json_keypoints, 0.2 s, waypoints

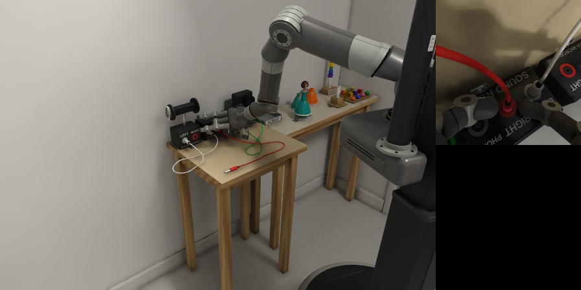R 696 384 39, 55 59 -58, -28 79 54, 24, tips 0 -24 157, 30 112 166, 0 23 159, -30 117 164. Camera -629 768 703, 85 -24 -47, -29 -96 -4
{"arm": {"points": [629.6, 313.1, 108.5, 702.2, 367.0, 26.6, 690.1, 401.8, 50.5], "thumb": [0.0, -24.2, 156.9], "index": [30.3, 112.2, 166.3], "middle": [0.0, 23.0, 159.4], "ring": [-30.3, 116.8, 163.7]}}

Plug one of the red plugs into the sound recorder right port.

{"arm": {"points": [588.4, 290.2, 137.8, 660.5, 343.2, 54.8, 648.4, 378.9, 79.1], "thumb": [0.0, -25.9, 158.4], "index": [30.3, 124.0, 157.7], "middle": [0.0, 23.4, 159.3], "ring": [-30.3, 124.3, 157.4]}}
